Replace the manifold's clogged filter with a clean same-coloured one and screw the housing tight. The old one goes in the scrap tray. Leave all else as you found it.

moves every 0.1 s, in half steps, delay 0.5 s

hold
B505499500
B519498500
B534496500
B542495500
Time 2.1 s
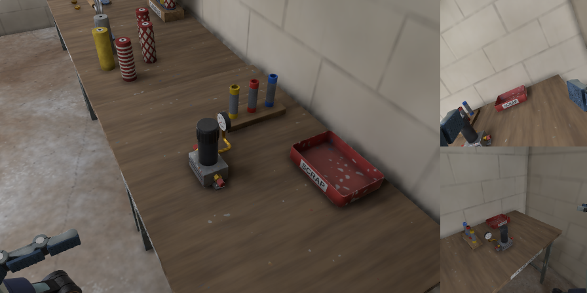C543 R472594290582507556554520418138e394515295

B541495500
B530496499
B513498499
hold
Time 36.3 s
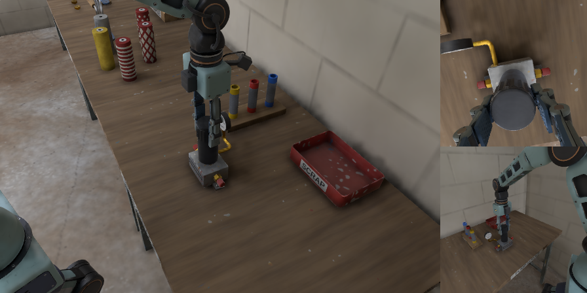C543 R496630402500600500553500415053e424523367

R496498505500388500500
R495498506501388502500
R495498506501390502500
R493498505501390502500
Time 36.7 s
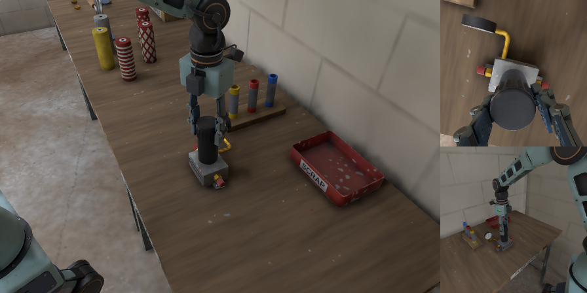C543 R497630402500600500585500447053e426523365

R493498505501388502500
R492498506501390502500
R491498504501390502500
R491498504499390503500
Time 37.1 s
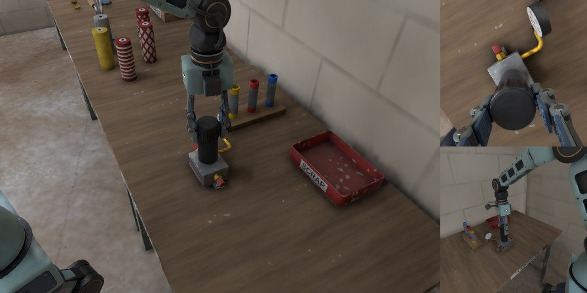C543 R497630402501600499593500536053e428522361

R489496502499388503500
R491496501499388503500
R491496501498390504500
R490496500498390504500
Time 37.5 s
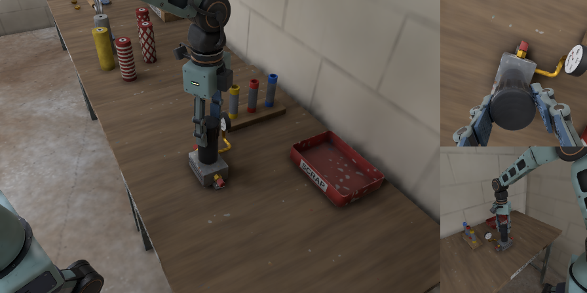C543 R497630403502600500538500593053e430522358

R492496498498390501500
R492496498498390501500
R493496497498390501500
R493496497498390501500
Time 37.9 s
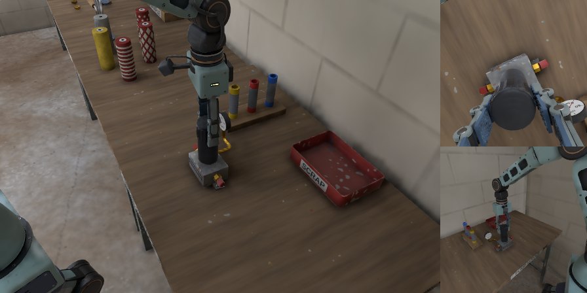C543 R497630403501600501457500590053e432521355

R495496496498392501500
R495496496498392501500
R497496495498388501500
R498494497498390501500
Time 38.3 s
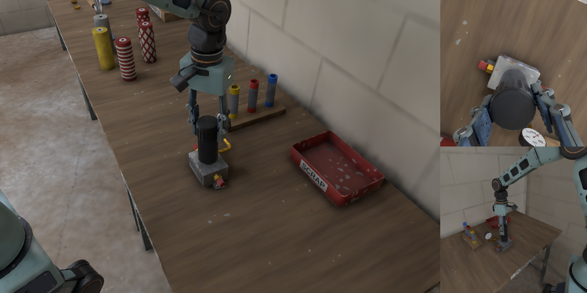C543 R497630403501600501404500530053e434521352

R498494497498390501500
R499492498498392501500
R501490497498392501500
R501490497498392501500
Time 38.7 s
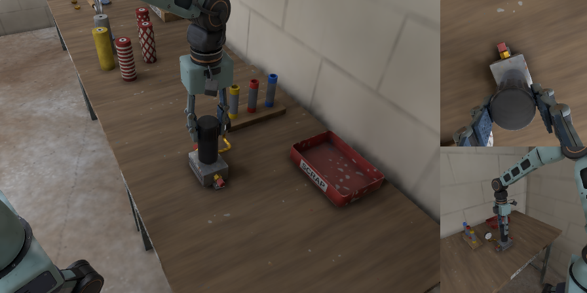C543 R496630403500600501409500459053e436522350

R500488500499394498500
R500492500500410500500
R500498500500438500500
R500498500500452500500
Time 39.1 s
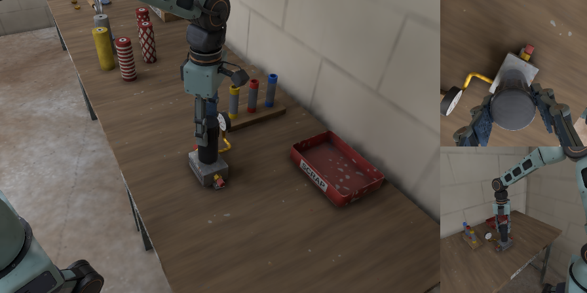C543 R496630403500600500478500402053e439522346

R498498501500458500500e513506484
R499500498498458501500e534514464
R501498497500468500500e539518458
R502496499
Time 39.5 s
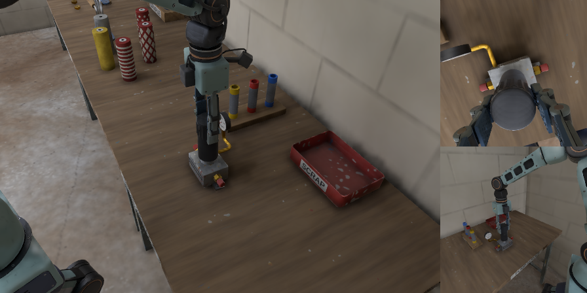C543 R496628403500600500548500412053e441523344

hold
hold
hold
R500478500500512500500
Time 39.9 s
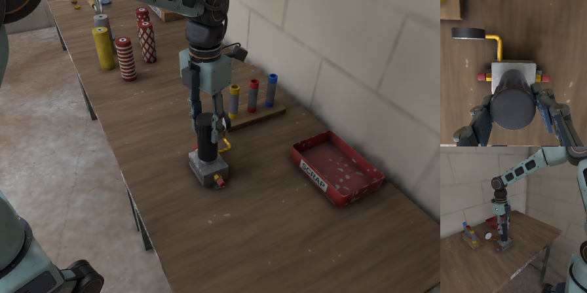C543 R496628403500600499574499432053e445524339

R500458500500526500500
R498450501500548500500
R500454500500568500500
R500458500500576500500
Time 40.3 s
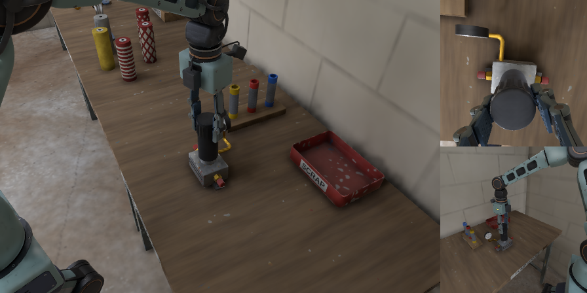C543 R496628403500600500576500435053e447525336

R499458498500578500500
R500456500500580500500
R498456501500580500500
R500458500499576498500
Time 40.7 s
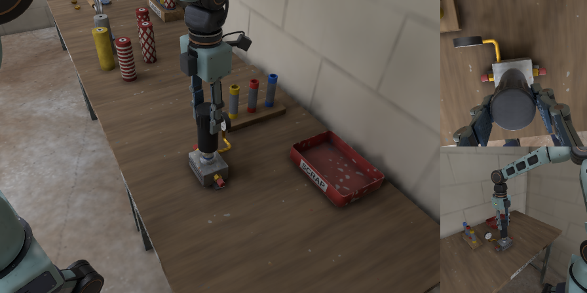C543 R496619403500600500554500416053e444523337

R500462500499572498500
R500470500500556500500
R500478500500540500500
R500488500500522500500
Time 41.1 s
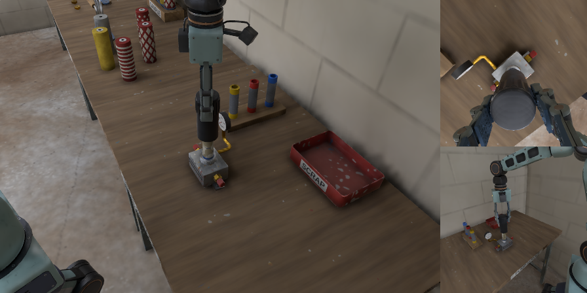C543 R496610403500600500497500400053e439521339

hold
hold
R485498513500520500500
R467498530502542499500
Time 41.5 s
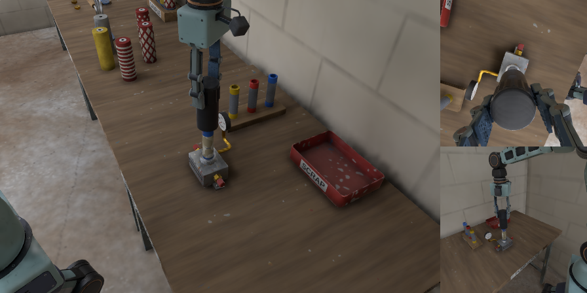C543 R496603403500600500451500413053e435520341

R450496544499560498500
R440496551500574500500
R437498556500582500500
R438504555500584500500
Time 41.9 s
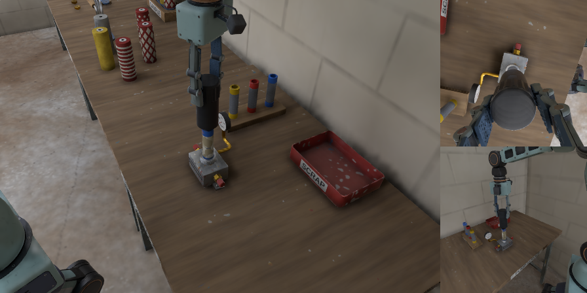C543 R496602403500600500444500417053e435519341

R443518551500582500500
R447536546503582501500
R458562538503574501500
R474582525500562500500
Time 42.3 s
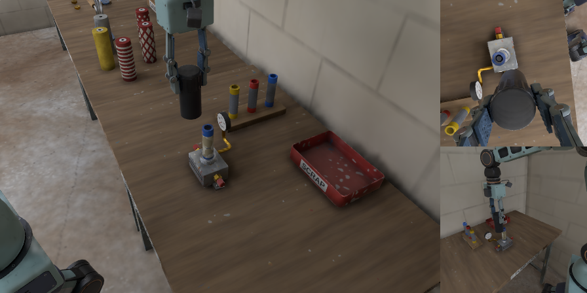C543 R484601413500600500411500454053e430518344

R487596514500550500500
R495598503500538500500
R500592500500530500500
R500586500500524500500e529518521
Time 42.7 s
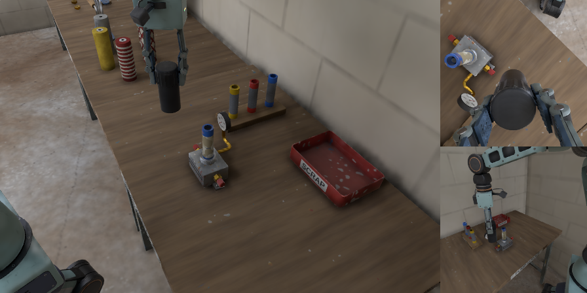C543 R472607424500600500401500514053e428518350

R500564500502518499500
R500540500502510499500
R500526500
R500520500
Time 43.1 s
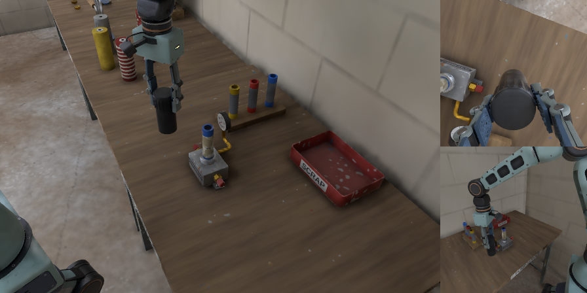C543 R469626427500600499411500545053e431521356

R500508500
hold
hold
R500500500
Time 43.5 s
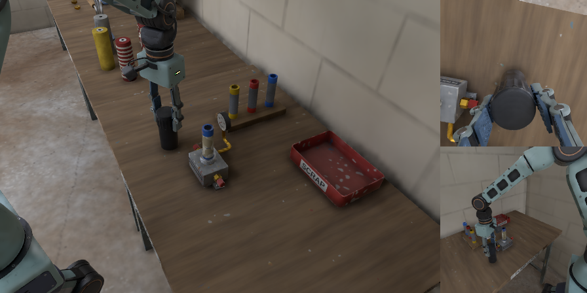C543 R469642427500600500418500557053e436525360

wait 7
R500500500500500500514
hold
hold
hold
hold
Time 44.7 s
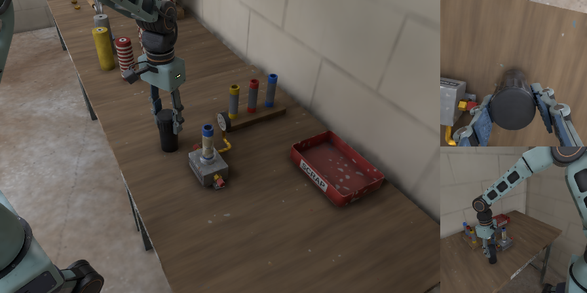C543 R469643427500600500418500557053e436525360

hold
R500476500502504499511
R500448500505506497500
R499420498508508494500
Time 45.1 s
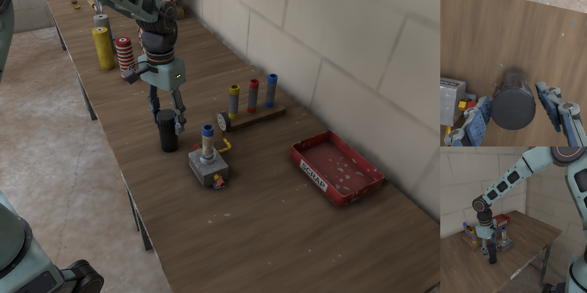C543 R469643427500600500418500557067e436525360

R502408496510510493476
R518410480512514489500
R536426458515516487500
R554458438516518484500
R566488427516518484500
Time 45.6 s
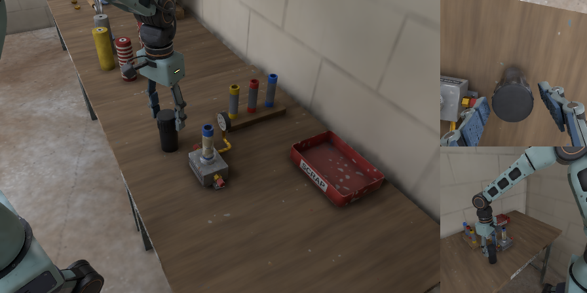C543 R469638427501600502419500559078e433523358

R567506425514518485500
R565508426514518485500
R551506440510512486500
R538506457505510489500
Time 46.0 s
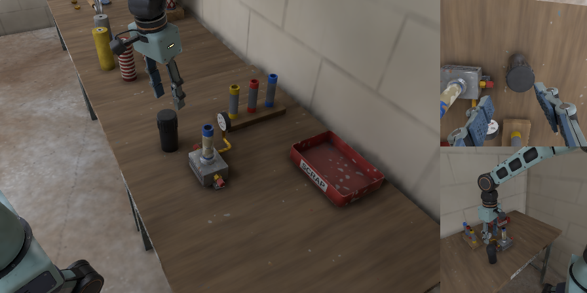C543 R472620424508599509425500566062e421516347

R520502479
hold
R500500500500500500500
hold
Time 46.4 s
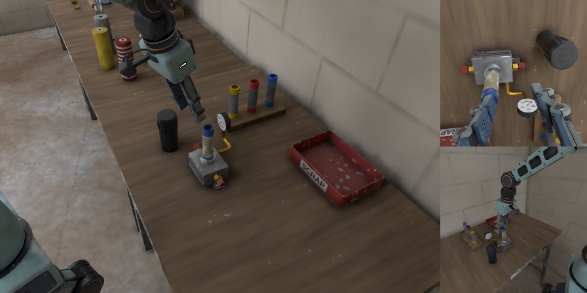C543 R488618406523595520436499577054e413513338

hold
R506520505
R512540511
R515548511
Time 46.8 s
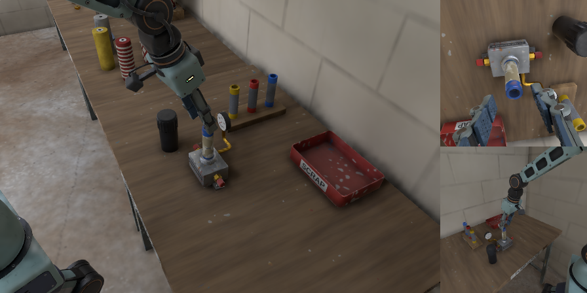C543 R493618400528593522439500579054e411513336

R514544510
R510536508
R506526505
R504512502
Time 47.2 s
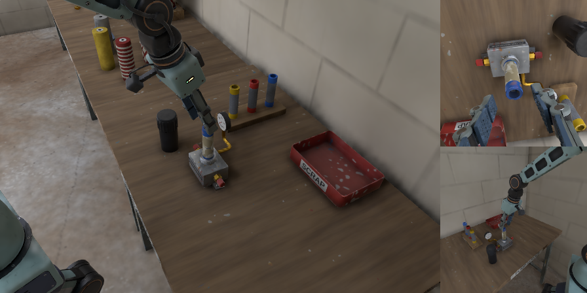C543 R494620400528593522439500579054e413513337

hold
R500500500
R500500500502500499460
R500500500502500499460
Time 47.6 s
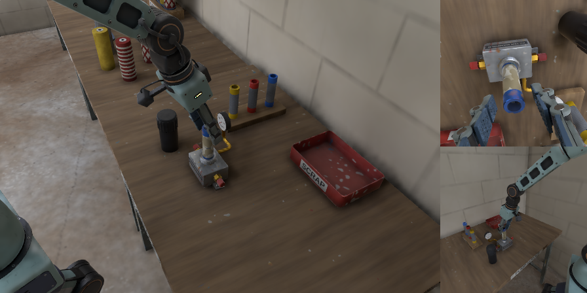C543 R497630403528594522439500579054e421515341

R499500498500500500460
hold
hold
hold
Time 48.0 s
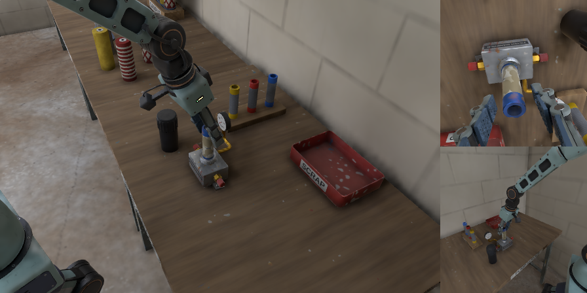C543 R497631403528593522439500579054e422515341

hold
hold
R500480500
R500456500
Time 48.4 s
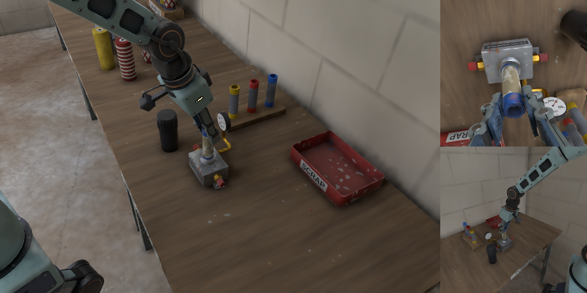C543 R497631403529593522439500579027e422515341

R498436501
R500424500
R500420500
R500424500
R500440500
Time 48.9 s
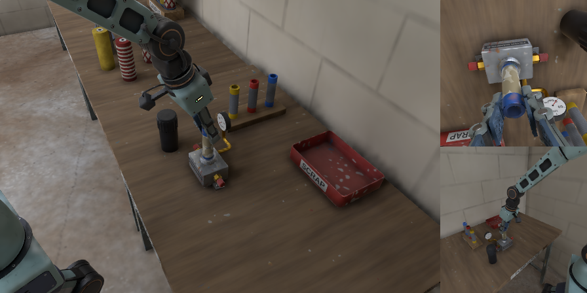C543 R497630403529593522439500579026e421515341

R500460500
R502480499
hold
hold
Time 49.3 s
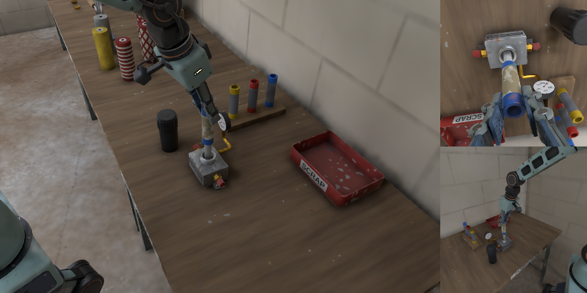C543 R497616403529593522439500579026e413513337

hold
R528500502500502500500
R557498505500506500500
R584502505498508501500
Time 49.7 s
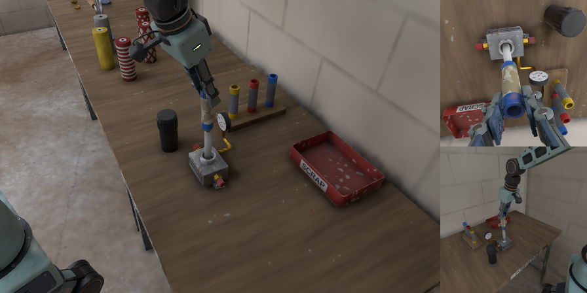C543 R497604403528593522439500579026e410513336

R599500507500508500500
R607500507502508499500
R607500507501508497500
R607498507501508497500
